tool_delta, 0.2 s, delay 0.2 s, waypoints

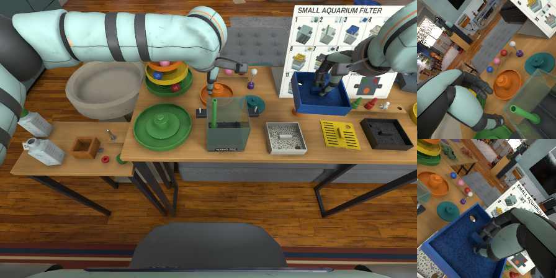R 266 311 348, 0 100 0, 1 0 100, 7, tips 14 28 105, 20 49 105, 7 47 104. L 7 349 409, 0 100 0, -8 0 -100, 38, tips 12 -13 104, 21 -63 105, 5 -65 106. Base. Head 0 54. Camera 544, 0 83 55, 100 0 0

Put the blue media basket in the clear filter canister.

R570509490500499500493t500516495i498494498m498490495 L422527460500500500496t500497500i499500500m500501500 B500500500 E499500
